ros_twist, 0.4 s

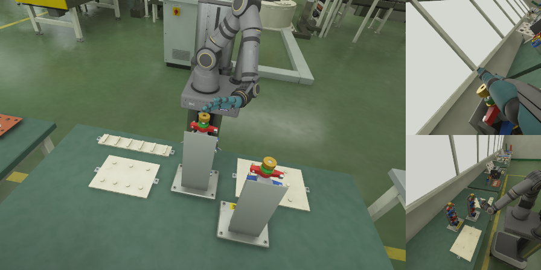R 504 132 324, 97 23 0, 23 -97 0, 26, tips 47 87 63, 22 121 81, 3 131 84. Base. Camera 1060 101 721, -75 -6 -66, -17 98 10

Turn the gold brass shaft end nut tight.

twist: {linear: {x: 0.150, y: -0.095, z: 0.000}, angular: {x: 0.00, y: 0.00, z: 0.00}}
gripper: {position: 0.025}
thumb: {thumb_x: 0.003, thumb_y: 0.000, thumb_z: 0.000}
index: {index_x: 0.000, index_y: 0.000, index_z: 0.000}
middle: {middle_x: 0.000, middle_y: 0.000, middle_z: 0.000}
cmd_vel: {linear: {x: 0.000, y: 0.000}, angular: {z: 0.000}}
